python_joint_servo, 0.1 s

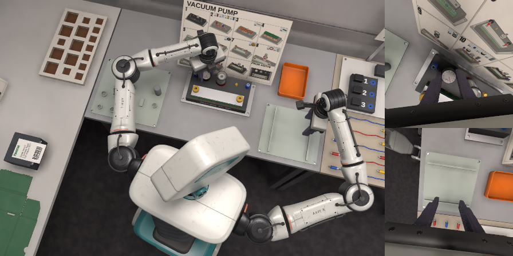R joints 103 49 -86 90 99 -104 120, 488 -277 983, 0 0 -100, 98 22 0, 56. L joints 96 31 -90 81 94 -94 -77, 531 170 914, 0 0 -100, 80 -60 0, 38. Torso joints 293. Base. Camera -69 -76 2267, 26 14 -96, 45 -89 -1
right.servo_j([1.793, 0.850, -1.501, 1.576, 1.726, -1.807, 2.097])
right.gripper.move(0.056)
left.servo_j([1.677, 0.546, -1.564, 1.411, 1.648, -1.647, -1.352])
left.gripper.move(0.038)
torso.move(0.293)
base.move(0.000, 0.000, 0.000)

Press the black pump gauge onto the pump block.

right.servo_j([1.796, 0.850, -1.499, 1.576, 1.727, -1.810, 2.098])
left.servo_j([1.683, 0.548, -1.557, 1.418, 1.652, -1.658, -1.346])
left.gripper.move(0.028)
